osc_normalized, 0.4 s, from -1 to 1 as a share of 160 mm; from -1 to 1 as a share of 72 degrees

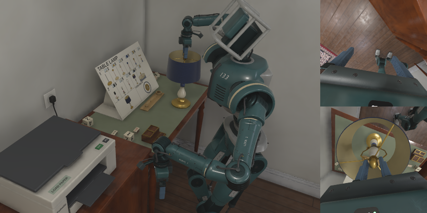R 151 -577 1077, 0 -1 -100, 3 100 -1, 31. L 419 302 880, 0 1 -100, 0 -100 -1, 110. Base. Camera 586 1262 1885, -13 -83 -54, -99 13 4

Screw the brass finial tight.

[0.000, 0.003, 0.012, 0.007, 0.006, 0.654, 0.44, 0.000, 0.000, 0.000, 0.000, 0.000, 0.000, -1.00, 0.000, 0.000, 0.000]
